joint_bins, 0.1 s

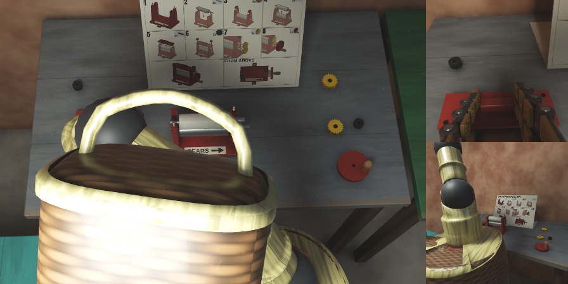R joints -42 29 39 98 -113 43 -18, 593 275 58, 76 -17 -63, -21 -98 0, 49. Torso joints 246. Base. Camera -95 162 1414, 37 -10 -92, -25 -97 0

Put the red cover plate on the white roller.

128 124 126 131 131 127 124 76 128 128 128 128
